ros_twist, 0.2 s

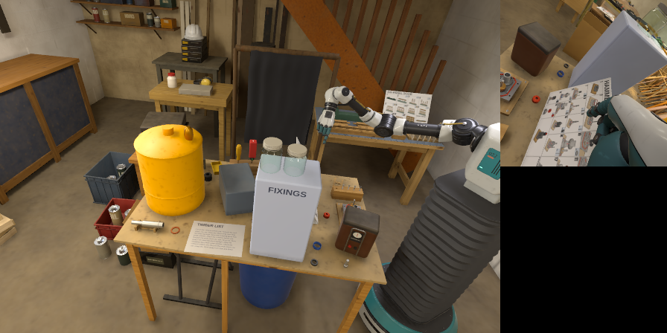R 446 -583 344, 0 0 -100, 72 70 0, 72, tips 15 -12 123, 15 106 124, 6 43 74, -10 40 66, -21 39 59. Base. Camera 1387 404 1038, -37 -73 -57, -91 42 5

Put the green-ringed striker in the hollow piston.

twist: {linear: {x: -0.003, y: 0.001, z: 0.002}, angular: {x: 0.00, y: 0.00, z: 0.00}}
gripper: {position: 0.072}
thumb: {thumb_x: 0.000, thumb_y: 0.000, thumb_z: 0.000}
index: {index_x: 0.000, index_y: 0.000, index_z: 0.000}
middle: {middle_x: 0.000, middle_y: 0.000, middle_z: 0.000}
ring: {ring_x: 0.000, ring_y: 0.000, ring_z: 0.000}
little: {little_x: 0.000, little_y: 0.000, little_z: 0.000}
cmd_vel: {linear: {x: -0.109, y: -0.153}, angular: {z: 0.20}}
